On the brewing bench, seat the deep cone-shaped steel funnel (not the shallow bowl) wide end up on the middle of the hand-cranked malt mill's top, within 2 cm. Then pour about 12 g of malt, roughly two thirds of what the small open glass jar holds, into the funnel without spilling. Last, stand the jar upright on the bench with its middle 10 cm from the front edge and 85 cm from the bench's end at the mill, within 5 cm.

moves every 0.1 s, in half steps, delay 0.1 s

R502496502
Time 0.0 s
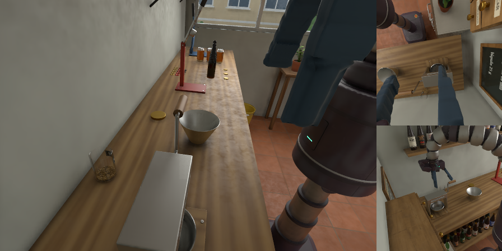C534 R531527293500600499486499401116e576437330

R504502514500502500500
R504512530498504502492
R505522552496508504500
R505530572494514504488
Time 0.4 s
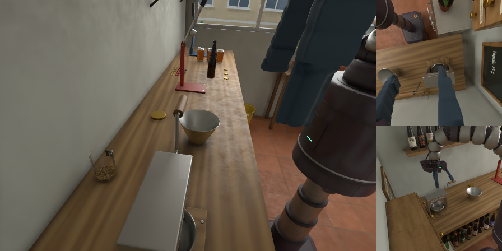C534 R531531299499600497483497402108e579435333

R505538586494516504500
R503540592494516506494
R504542594496518506500
R504540594496518506495
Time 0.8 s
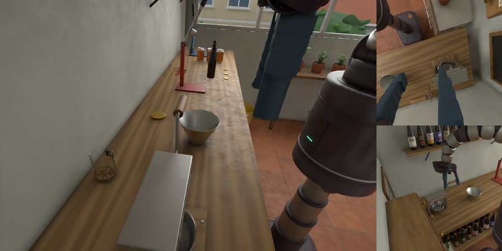C534 R532541319495599491470490405096e583432346

R504544596498518506500
R504544594498518506494
R504544596498518506500
R506544596496518506494
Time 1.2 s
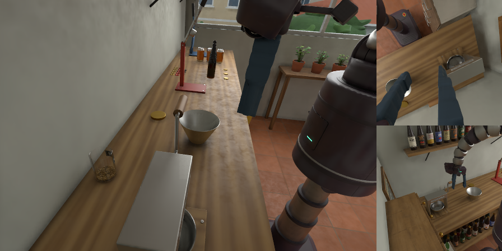C534 R532552339490599487459484410085e582433361

R506544594496518506500
R504546598496518506494
R504544596496518504500
R502542594496518504495
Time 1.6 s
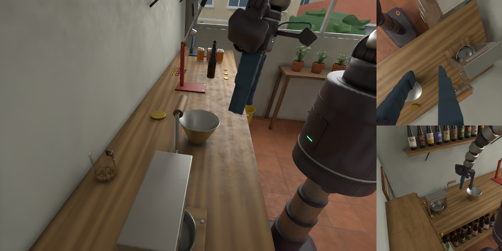C534 R533562360484597483448477418072e578437380

R504544594498518504500
R502546596498518506496
R504544594496518506500
R506546596496518504496
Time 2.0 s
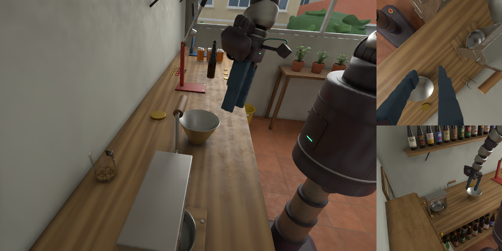C534 R533573380479596480439471427063e576445402

R502546594496518504500
R502546594496518504497
R502544596496518506500
R504546596496518506497
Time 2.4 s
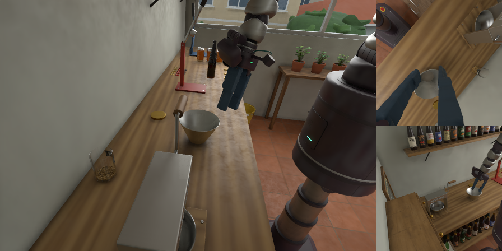C534 R533584401473594478431465437056e577456427

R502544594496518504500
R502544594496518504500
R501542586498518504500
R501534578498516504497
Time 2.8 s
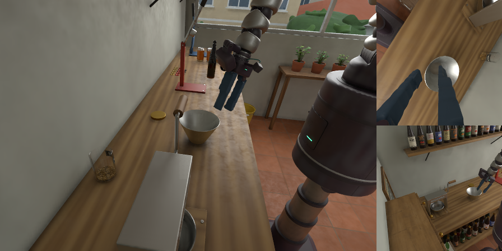C534 R534594421467591477425460448053e583468448

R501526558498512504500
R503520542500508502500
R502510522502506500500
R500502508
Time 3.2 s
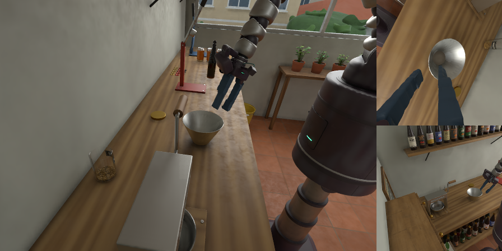C534 R534599430464590477423457453050e587475457

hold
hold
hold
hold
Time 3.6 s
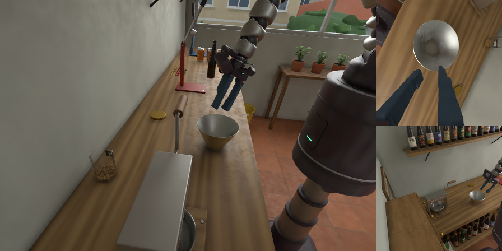C534 R534599431464591478422458453050e587474456

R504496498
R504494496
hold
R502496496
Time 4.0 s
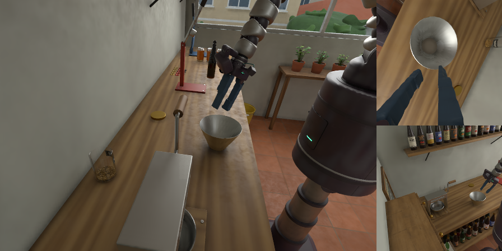C534 R534599430464591478422458453050e587474456

hold
hold
R514498494500494502500
R530500490500486502500
R550500487500478500500
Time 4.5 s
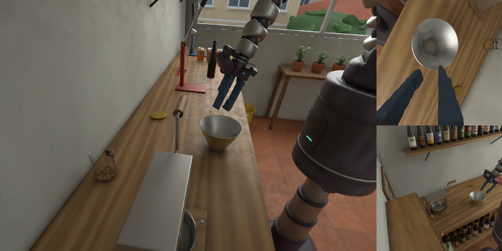C534 R537599430464590476425457449050e590475458

R564504483500472500496
R562516479500470500500
R548532479500474498490
R522550480500484498500
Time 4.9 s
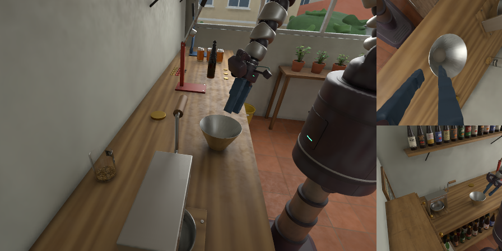C534 R549603425470590470437457435040e595479462

R496562480500494498491
R486562482
R490556482502500500494
R496540486
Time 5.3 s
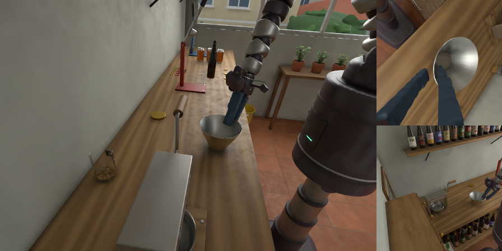C534 R547617422471590468439457433025e589493464

R500528490502502500500
R500512494
hold
hold
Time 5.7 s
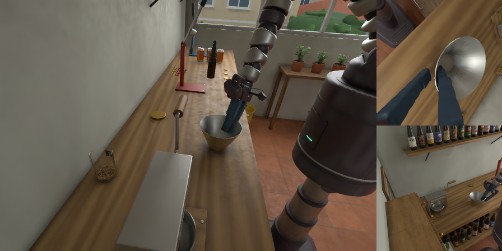C534 R547622421471590469439457433025e587497464

R502498498500500500475
hold
hold
hold
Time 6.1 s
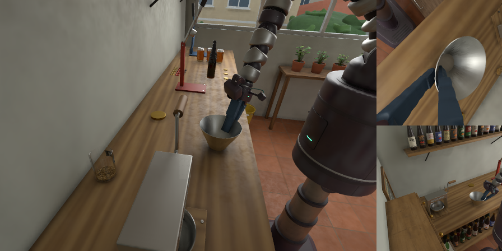C534 R547622421471590469439457433008e587497464

hold
R500496498
hold
hold
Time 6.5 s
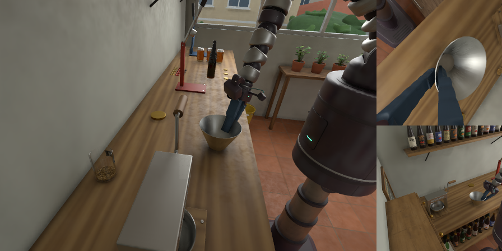C534 R547622421471591469439458433007e587497463

hold
R502478498
R502456498
R500430490
R496412482498500500500
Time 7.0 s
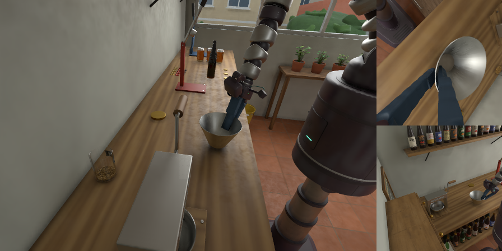C534 R547616421471591470438458433007e587488461

R486404472498502502500
R481404462498504502500
R481406454
R479404452496504502500
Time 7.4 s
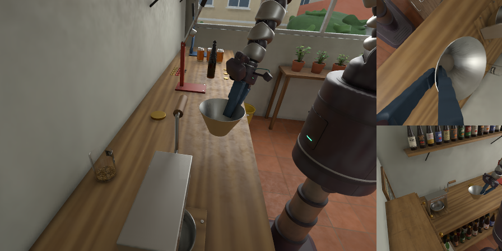C534 R544595415471591472436459434007e588467449

R477404452496504502500e509422440
R477404450496504502500
R475404448496504502500
R477408448496504502500
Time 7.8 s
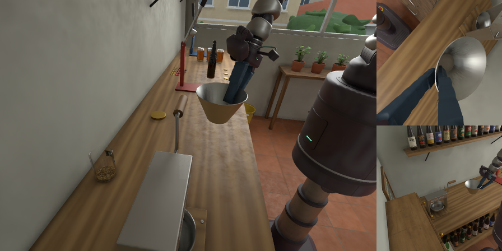C534 R539575405470591472434459437007e590449432

R481412444496504502500
R481414438498506504500
R483422428498506502500
R483428420496504502500
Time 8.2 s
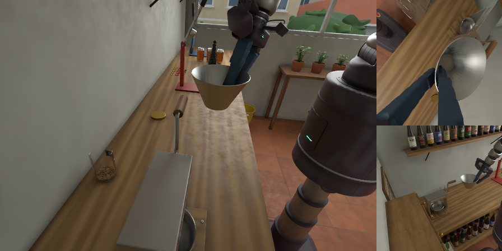C534 R535557392469591474432460439007e594435414

R485436414496504502500
R491444408496506504500
R492454402496506504500
R494462400496506502500
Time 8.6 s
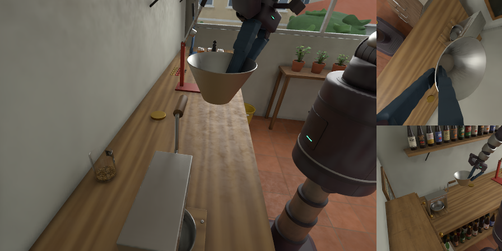C534 R532544373467591475429459443007e597427395

R490472400496506502500
R486478400496506502500
R478486400496506502500
R468496403496508504500
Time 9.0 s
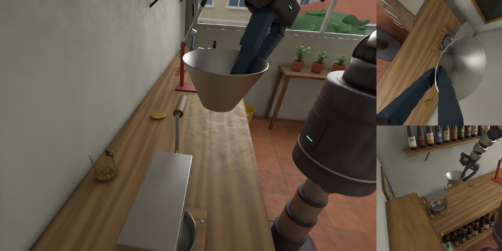C534 R529539351467592477426460446007e596426374

R460508407496508504500e475522420
R455516415496508504500e465528427
R445524421494508504500e455538433
R441532429494508506500e451544443
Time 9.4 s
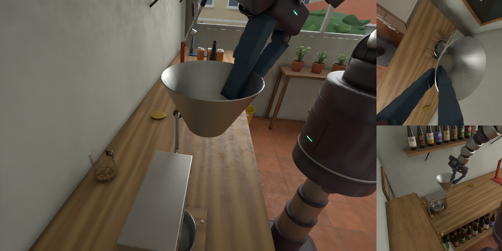C534 R519543330466592480422461451007e589433353

R439536437494506506500
R445540445496506506500
R455542459496506506500
R474544474494504506500
